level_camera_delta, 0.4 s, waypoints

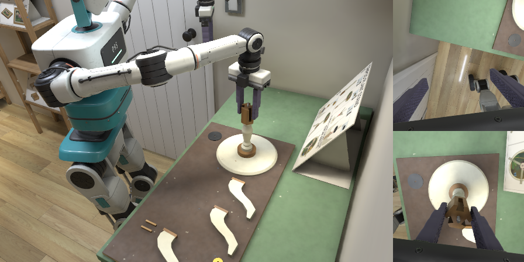R 128 642 894, 0 100 0, 76 0 -65, 48. L 10 554 1279, 0 100 0, -14 0 -99, 128. Base. Camera 1652, -5 62 78, 100 8 0

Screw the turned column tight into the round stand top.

R501500500500506499515 L500500500 B500500500
